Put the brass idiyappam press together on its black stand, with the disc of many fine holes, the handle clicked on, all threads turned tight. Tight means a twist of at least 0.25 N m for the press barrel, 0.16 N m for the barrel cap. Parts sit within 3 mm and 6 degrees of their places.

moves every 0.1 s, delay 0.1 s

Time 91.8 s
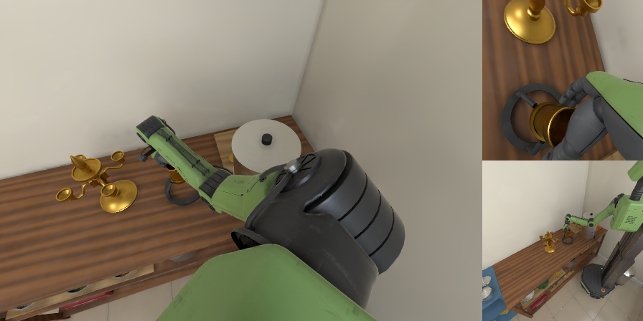C556 R431666355547588489422547541076t515500625i524591625m506591625r490541566e484617307

R500501497504471498500t500502500i500495500m500495500
R499500498503481499500t500502499i500495500m500495500
R500500499501490499500i500501500m500495500
Rt500503500i500501500m500495500
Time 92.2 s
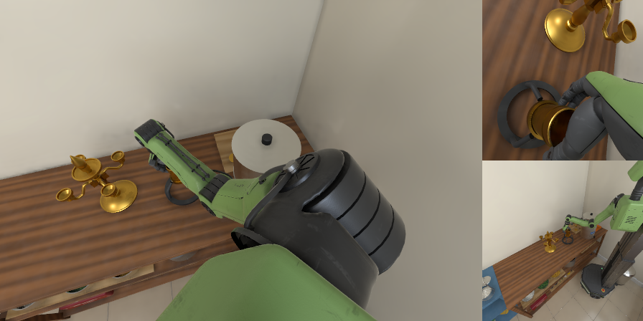C556 R431666355549586513413548511068t515503624i524586625m506585625r490541566e484619304

R500500500499506500500t500502500i500499500m500499500
R500500501498515501500t500506501i499495500m500497500r500500499
R501500502497526502500t501510500i499494500m500496499r500500497
R501500503496537503500m500495499
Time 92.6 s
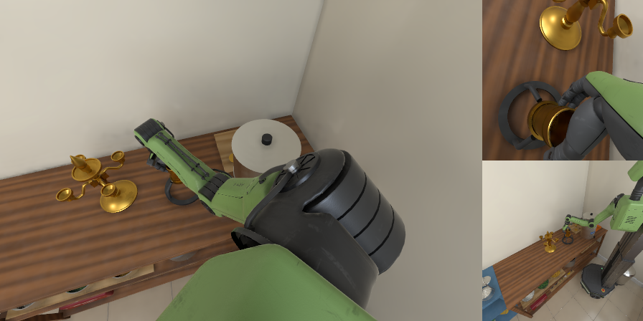C556 R431666355549587504415547523066t515504624i524586625m506584626r490541565e484618305

R502500504495546503500t502509500i500495500m500494499r500500497
R503500504495552504500r500500497
R504500503496555505500i500495500m500493499
R505500502497556505500r500501497
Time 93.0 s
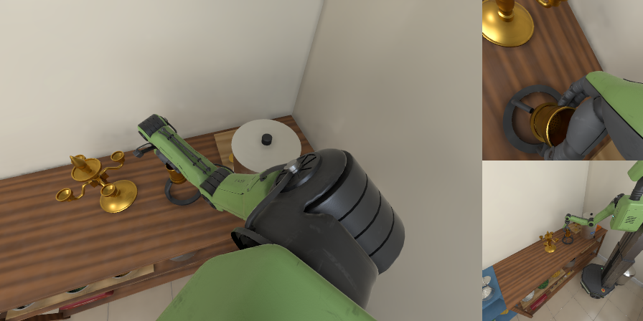C556 R431666355529589464452546575064t514506624i524585626m506584625r490541561e486617308

R505500500497556505500
R505500499497556505500
R504501498497555505500m500494500r500501497
R504501497497555504500
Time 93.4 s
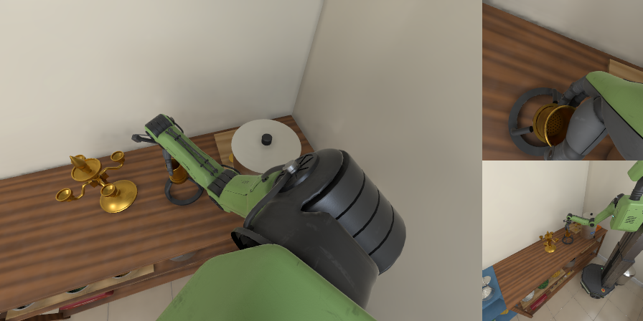C556 R432666355486588454517547586064t515506624i524585626m506585625r490542558e490620307

R502501496494555500500
R500501495491555495500
R498500495492556494500m500492499
R498500494496556495500
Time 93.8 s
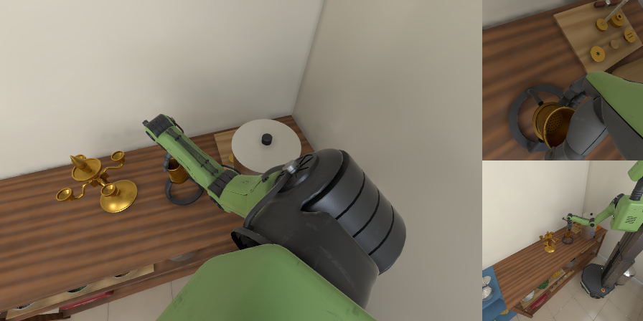C556 R433665356458586471575551543065t512505624i525585626m507586626r490543556e488619308

R497501492500556496500t506509501i498496500r500501500
R496500491503554498500
R495500492504548498500
R494501494503540499500
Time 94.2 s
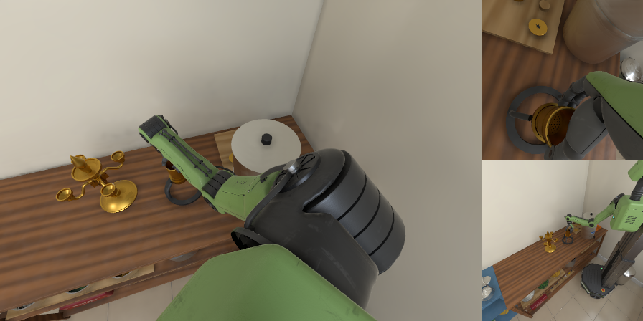C556 R433665355453588505587547487064t515505625i524584626m507585625r490543556e486618307

R495501496502528499500
R494501497501516500500
R494500497501508501500
Rm498494500
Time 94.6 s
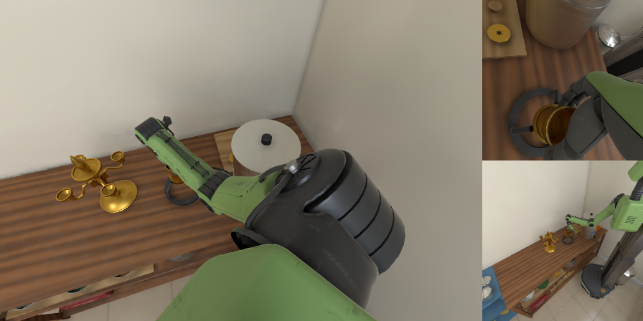C556 R433665355460589524578546458063t516506625i524584626m507585625r490544556e484618306

hold
hold
R497501497500499501500t501504500i499498500m500496500
R498501496499498500500t500499500i500499500m501500500
R498501497499491501500t500498500i500502500m501501500
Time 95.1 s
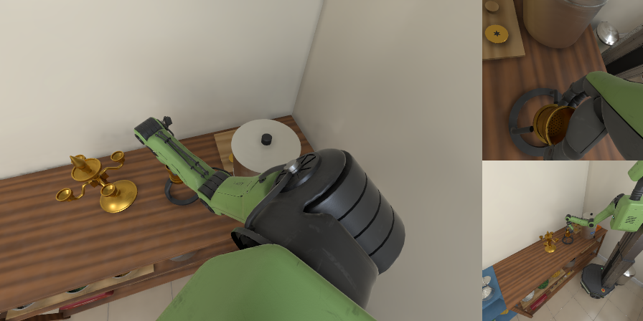C556 R433666355460589523578546458064t516505625i524584626m507585625r490544556e484618305

R499500499500483503500t500498500i500503500m500503500
R500500501501473505500t499497500i500504500m500504500
R501500503502464505500t499492500i500511500m500510500r500499502
R501500504503460505500t499494500i500511500r500499505
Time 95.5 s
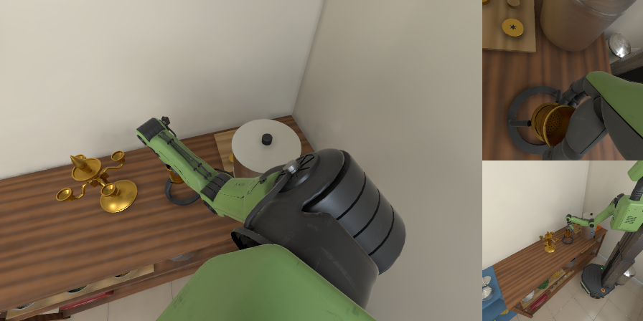C556 R433666355452587510585549483072t516502625i524588626m507589625r490544556e488620305

R500500504504460504500t500498500i500507500m499505500r500499505
R500500504505460503500i500501500r500499505
R499500503506460503500r500499504
R499499503507460502500r500498504
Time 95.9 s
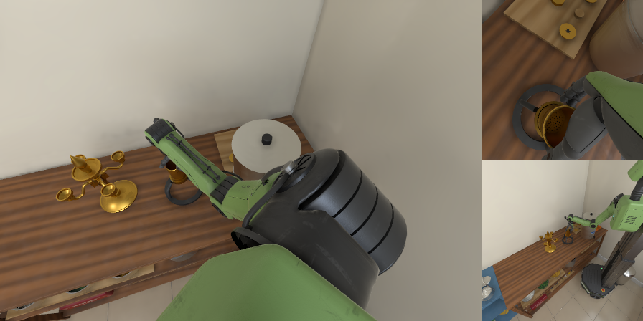C556 R433666355449584484577553536084t515498625i524597626m507596625r490542562e493623304

R498499503508460502500t500499500
R498499502510461501500r500499502
R497499501510461500500
R497499500511461499500
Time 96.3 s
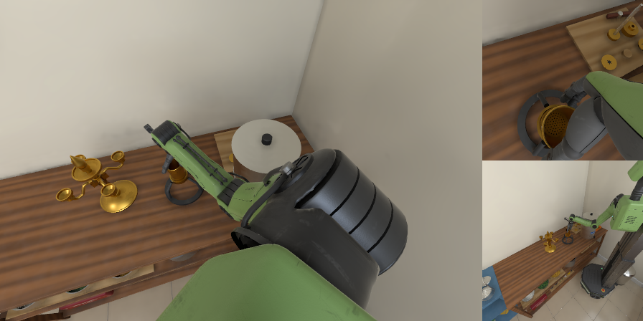C556 R432665356461587468542547578084t515497625i524597626m506596625r490540566e497625303

R497499500512461498500
R497499499513462497500
R496498498514462497500
R496499497514463496500
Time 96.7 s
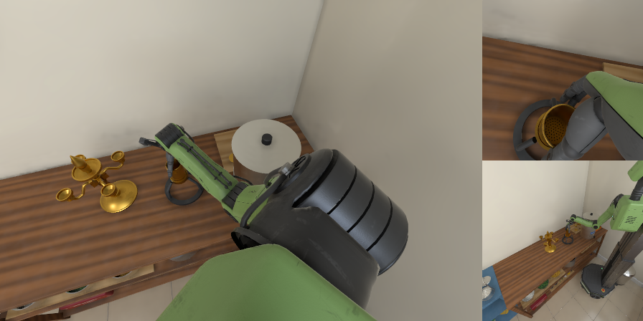C556 R432665356483593469492530595084t515497625i524597626m506596625r490540566e500626301

R497499497515463495500t500502500i500497500m500496500
R497499497516463494500t500503500i500496500m500495500
R497499496516464493500m500495500
R498500496514470494500t499503500i500497500m500495500
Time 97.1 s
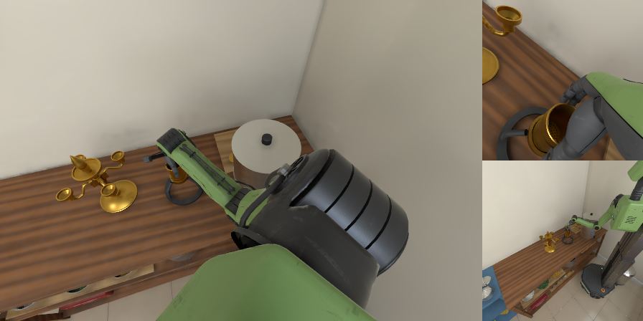C556 R431665356503599488444512582078t516499625i524593626m506592625r490540566e501628297

R498500497512477495500i500497500m500495500
R499500498508484497500t500503500i500496500m500495500
R499500498505491498500i500497500m500495500
R500500499502496499500t500502500i500496500m500495500
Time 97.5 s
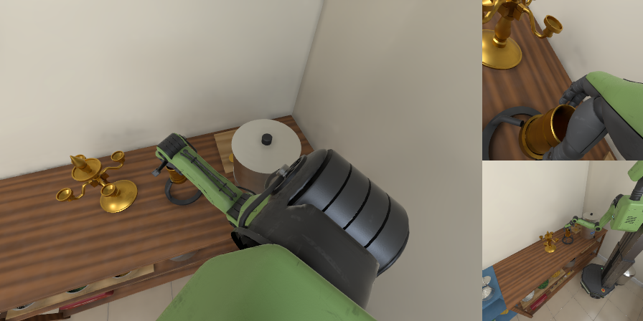C556 R431665355511599506422505563070t515503625i524590626m506586625r490540566e502629295

Rt500502500m500495500
Ri500496500m500495500
Rt500502500i500496500m500495500
Rt500502500i500496500m500495500
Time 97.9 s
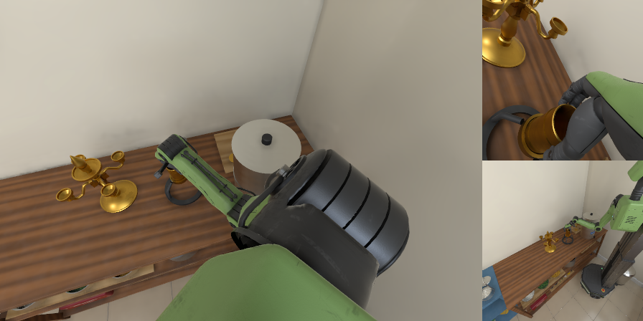C556 R431665355512599507421505561062t515505625i524584626m506580626r490540566e502629294

Rt500502500i500496500m500500499
Rt500502500i500495500
Rt500503500i500495500
R500500500i500495499
R499501500499502501500t500498500i500498500
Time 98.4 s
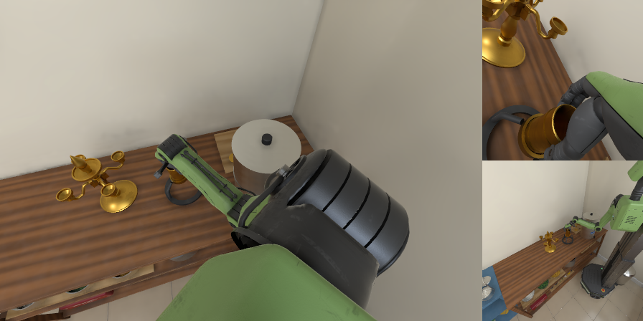C556 R431665355512599507421505561057t515507625i524579626m506580625r490540566e502629294

R500502500497507503500t500509499i499495499m500495499r500500499
R501502500495511504500t501521498i499490499m500490499r500500497
R501502501494513505500t502530496i499487498m500487498
R501502502495513506500t503527496i499486497m499488497r500500497
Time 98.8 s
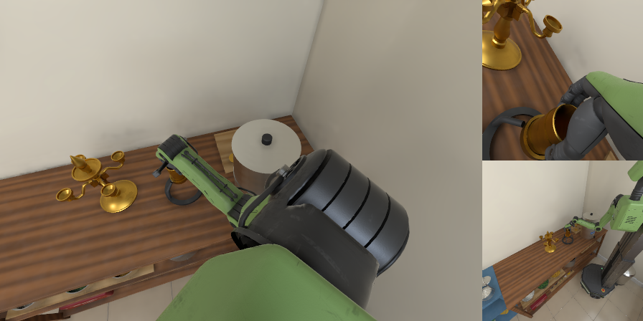C556 R431665355509600502427505568053t514509624i524577625m506578625r490540565e503629295

R501502502495513506500t505530495i498484497m499484496r500500497
R502502501495513506500
R502502502494514506500t509531495r500500497
R503502502495513506500t511531495r500501497
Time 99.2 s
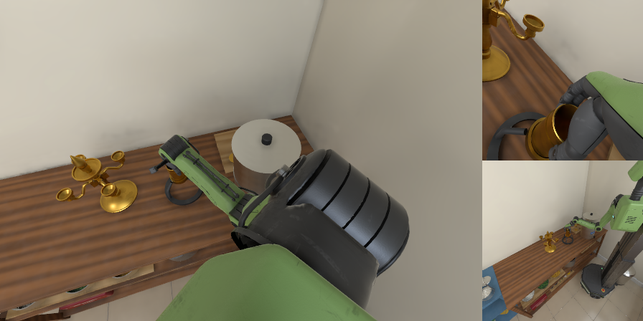C556 R431666355497600493442504581051t509510624i525574625m507578624r490540561e504630295

R503502502496509503500t513531495
R502502501498504501500r500501498
hold
R503501501t504530495r500501498
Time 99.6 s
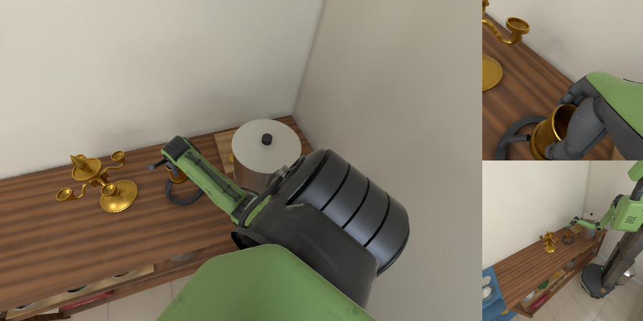C556 R430666355492599491449504586049t517511625i524572625m507577624r490541558e505630295

hold
Rt502523497i498491498m499489498
Rt501508500i499497500m500496500r500500501
R501500501t500499500i500501500m500501500r500499501
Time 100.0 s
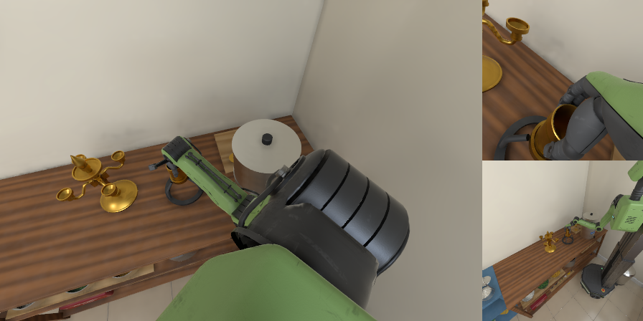C556 R431666355491599491449504586049t518510625i524572625m507577624r490542556e506630295

R500499501t500498500i500502500m500502500
R500497501t500498500i500503500m500503500
R500491500t500497500i500504500m500504500
R500485500500501500500t498491500i500516500m500512501r500499504
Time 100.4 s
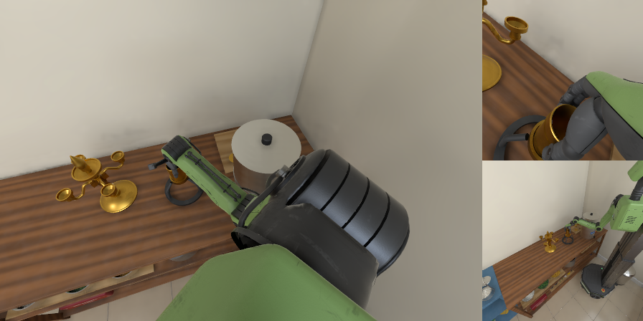C556 R431665355492599490450505586056t518506625i524576625m507580624r490541557e505630295

R500475500t497490499i500517500m499512501r500499506
R500467500500501500500t498497500i499512500r500499506
R499467500500501500500t499502500r500500505
R500474500
